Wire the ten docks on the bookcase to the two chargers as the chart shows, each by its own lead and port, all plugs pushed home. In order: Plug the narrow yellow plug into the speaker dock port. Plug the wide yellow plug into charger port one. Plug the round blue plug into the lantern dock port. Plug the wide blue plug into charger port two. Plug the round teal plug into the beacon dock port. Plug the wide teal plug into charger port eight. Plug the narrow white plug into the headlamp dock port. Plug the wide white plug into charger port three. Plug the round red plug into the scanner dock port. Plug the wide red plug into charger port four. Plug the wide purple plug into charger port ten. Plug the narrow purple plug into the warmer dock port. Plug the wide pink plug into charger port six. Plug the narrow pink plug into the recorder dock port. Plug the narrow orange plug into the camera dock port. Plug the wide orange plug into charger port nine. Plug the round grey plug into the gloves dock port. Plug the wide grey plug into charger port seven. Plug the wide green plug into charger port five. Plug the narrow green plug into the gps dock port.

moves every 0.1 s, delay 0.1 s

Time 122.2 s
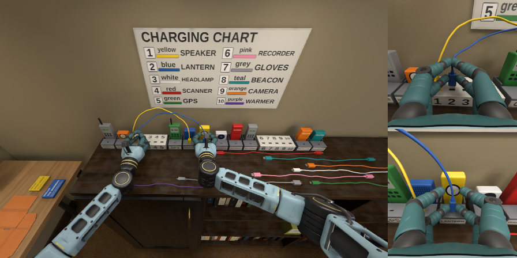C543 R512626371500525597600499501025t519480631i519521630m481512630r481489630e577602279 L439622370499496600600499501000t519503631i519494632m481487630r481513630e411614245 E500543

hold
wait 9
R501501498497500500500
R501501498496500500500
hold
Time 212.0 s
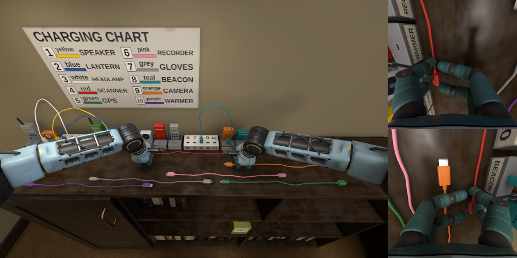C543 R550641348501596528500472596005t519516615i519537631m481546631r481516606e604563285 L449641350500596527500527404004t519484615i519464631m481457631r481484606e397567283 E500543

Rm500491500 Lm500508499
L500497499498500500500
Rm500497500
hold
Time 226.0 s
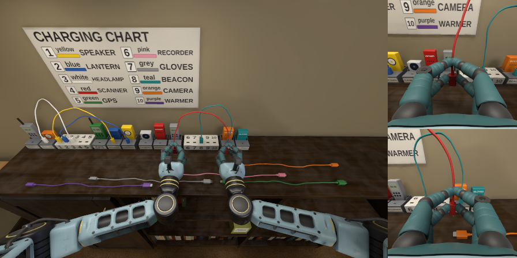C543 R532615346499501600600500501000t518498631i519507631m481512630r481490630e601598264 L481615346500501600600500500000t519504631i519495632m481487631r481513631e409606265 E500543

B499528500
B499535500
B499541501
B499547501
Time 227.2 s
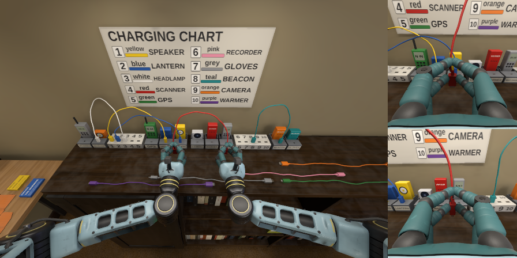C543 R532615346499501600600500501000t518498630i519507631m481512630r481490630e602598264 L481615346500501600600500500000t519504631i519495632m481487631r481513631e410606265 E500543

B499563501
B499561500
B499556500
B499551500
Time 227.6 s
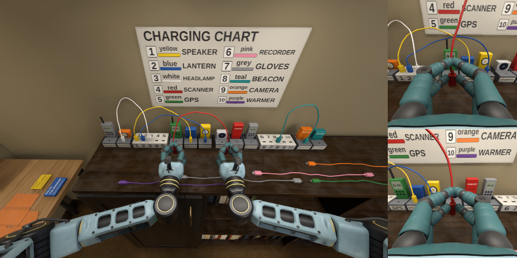C543 R532615346499501600600500501000t518498630i519507631m481512630r481490630e603598264 L481615346500501600600500500000t519504631i519495632m481487631r481513631e410606265 E500543

B499546501
B499539501
B500532500
B500525500
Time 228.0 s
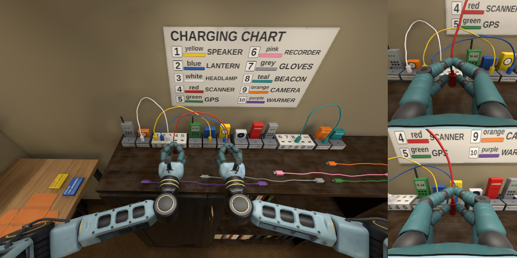C543 R533615346499501600600500501000t518498630i519507631m481512630r481490630e603598264 L481615346500501600600500500000t519504631i519495632m481487631r481513631e411606265 E500543

B500517500
B500509500
hold
hold
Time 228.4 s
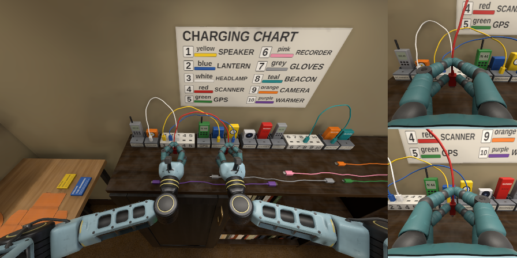C543 R533615346499501600600500501000t518498630i519507631m481512630r481490630e603598264 L481615346500501600600500500000t519504631i519495632m481487631r481513631e411606265 E500543

hold
hold
hold
hold
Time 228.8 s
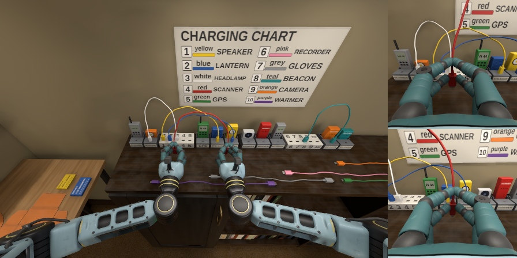C543 R532615346499501600600500501000t518498630i519507631m481512630r481490630e602598265 L481615346500501600600500500000t519504631i519495632m481487631r481513631e409606265 E500543

hold
hold
hold
hold
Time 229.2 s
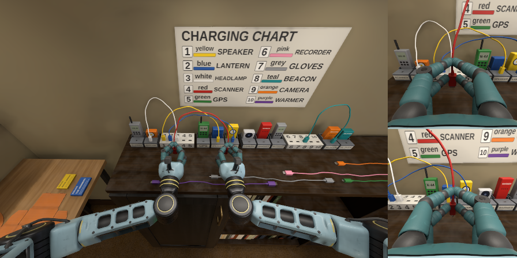C543 R532615346499501600600500501000t518498630i519507631m481512630r481490630e602598264 L481615346500501600600500500000t519504631i519495632m481487631r481513631e410606265 E500543

hold
hold
hold
hold
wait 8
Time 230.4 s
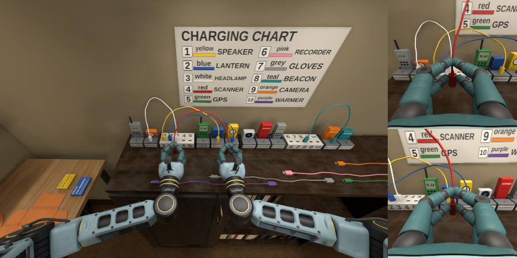C543 R532615346499501600600500501000t518498630i519507631m481512630r481490630e602598264 L481615346500501600600500500000t519504631i519495632m481487631r481513631e410606265 E500543

hold
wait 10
R503501505 L507505508501500500500
R505502510501501500500 L514510518502500499500
R505502510 L518512534
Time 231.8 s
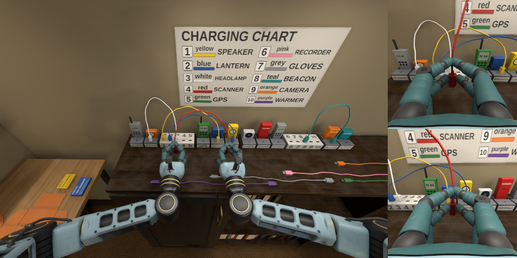C543 R533616348499500600600500501000t518498630i519507631m481512630r481490630e602598265 L482616348500500600600500500000t519504631i519495632m481487631r481513631e411606266 E500543

L516512546502501499500
L510509549e525495522
L504505544e520492521
L501502533
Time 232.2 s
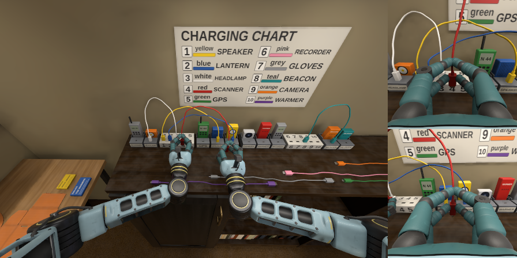C543 R534616349500500600600500500000t518498630i519507631m481512630r481490630e601597265 L487621364500497600600499500000t519504631i519495632m481487631r481513631e420607272 E500543

L500501522
L499500512
hold
hold
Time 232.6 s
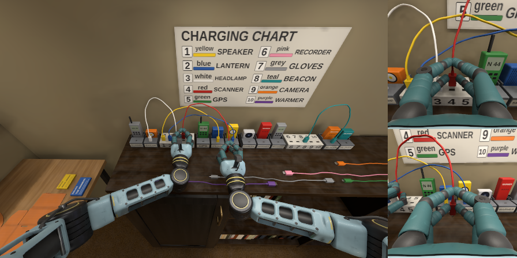C543 R534616349500500600600500500000t518498630i519507631m481512630r481490630e602597265 L487621372501498600600499499000t519504631i519495632m481487631r481513631e425605276 E500543

hold
hold
hold
hold
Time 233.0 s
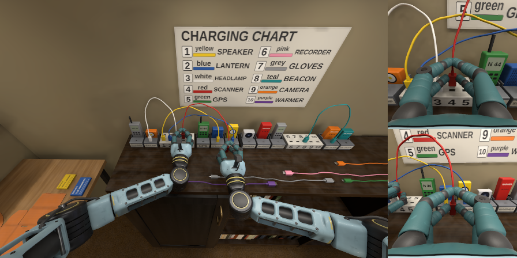C543 R534616349500500600600500500000t518498630i519507631m481512630r481490630e602597265 L487621372501498600600499499000t519504631i519495632m481487631r481513631e425605276 E500543

L499499498
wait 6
L500501499
L500502498
L499503498
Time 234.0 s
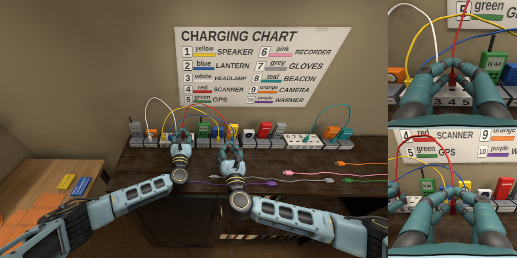C543 R534616349500500600600500500000t518498630i519507631m481512630r481490630e602597265 L487622372501498600600499499000t519504631i519495632m481487631r481513631e425605276 E500543

L499503498
L499503499
L500504499
L499505499
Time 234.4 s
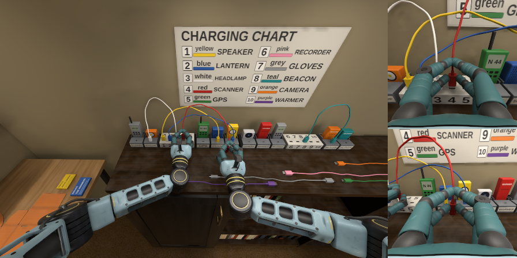C543 R534616349500500600600500500000t518498630i519507631m481512630r481490630e602597265 L487623372501498600600499499000t519504631i519495632m481487631r481513631e425605276 E500543

L499506500
L499507500
L499508500
L499510501
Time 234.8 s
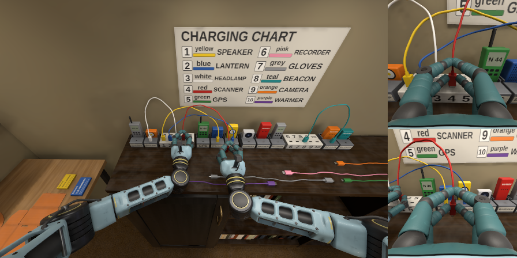C543 R534616350500500600600500500000t518498630i519507631m481512630r481490630e602598266 L487624373501497600600499499000t519504631i519495632m481487631r481513631e426605276 E500543

L499511501
hold
hold
hold
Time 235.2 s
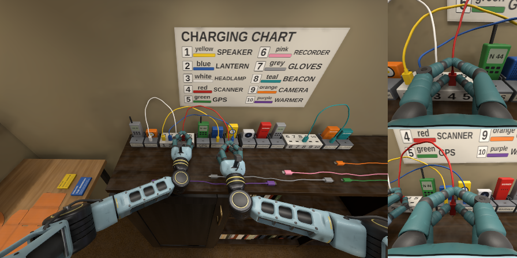C543 R534616350500500600600500500000t518498630i519507631m481512630r481490630e601598266 L487626373501497600600499499000t519504631i519495632m481487631r481513631e427606277 E500543

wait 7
L499505500m500539472
L500504499t500480487i500533476m500533480r500467480
Lt500495496i500512492m500516493r500483493
L500503498t500508500i500494499m500501500r500499500
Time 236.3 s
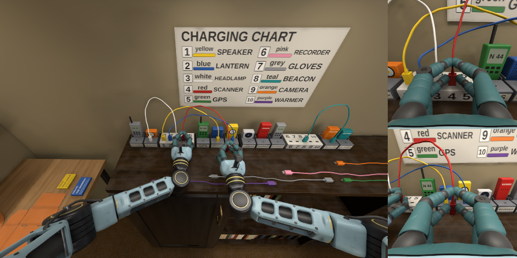C543 R534616350500500600600500500000t518498630i519507631m481512630r481490630e602598266 L487626373501497600600499499000t519504631i519495632m481487631r481514631e427606277 E500543

Lt500510500i500491499m500498500r500501500
L499503497t500509501
L499503496t500505501
L499501494
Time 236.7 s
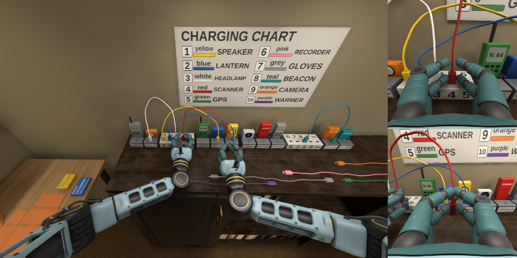C543 R534616350500500600600500500000t518498630i519507631m481512630r481490630e601597265 L487627372501498600600499499011t519514631i519487631m481485631r481516631e426606276 E500543

L499500491
R498499498 L499499486r500498500
R489499498 L499498476m500501500r500499500e490502494
R478500498 L497495467e485502490
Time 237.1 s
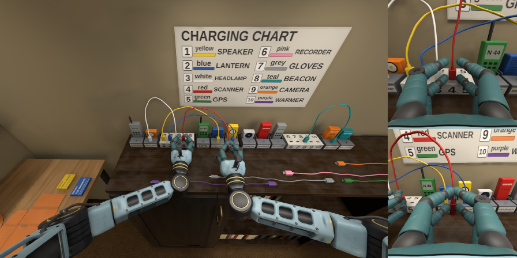C543 R533616349500500600600500500000t518498630i519507631m481512630r481490630e602597265 L487627368501498600600499499013t519515631i519486631m481485631r481515631e425607274 E500543

R464500499 L484490463e472500485
R453501499 L467486465500499500500e460495481
R447501499 L451484474499499500500e451487480
R445500498499500500500 L442484482e448480480
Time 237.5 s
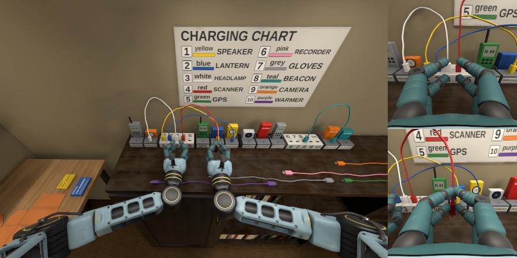C543 R520617349500500600600500500000t518498630i519507631m481512630r481490630e592602269 L480623355501499600600499499013t519515631i519486631m481485631r481514631e415606269 E500543

R446500498 L438484488499500501500e448473479
R448501498 L439485489e451470478
R456501498 L448486491500499501500e460471481
R466500498 L460489493
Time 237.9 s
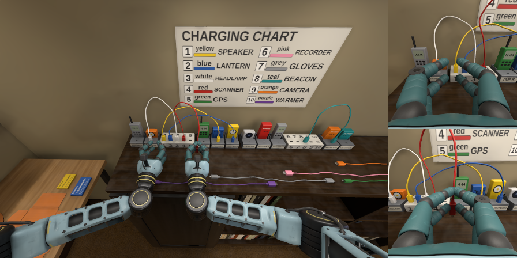C543 R501617349501500600600500499000t518498630i519507631m481512630r481490630e576607273 L459618351501501600600500499013t519515631i519486631m481485631r481514631e397597261 E500543

R481499499 L476493496
hold
hold
R502500499
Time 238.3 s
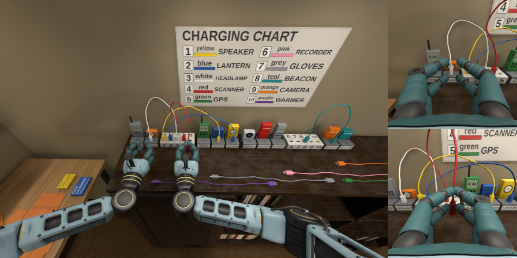C543 R494617349501500600600500499000t518498630i519507631m481512630r481490630e567608275 L450616349500501600600500500013t519515631i519486631m481485631r481514631e389591256 E500543

L501499499500500500500
hold
hold
hold
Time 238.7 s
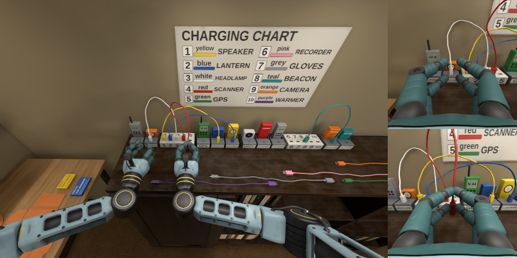C543 R494617349500501600600500500000t518498630i519507631m481512630r481490630e567608274 L450616349500501600600500500013t519515631i519486631m481485631r481514631e389591256 E500543

R502500499 L502499499
R503500499
hold
hold
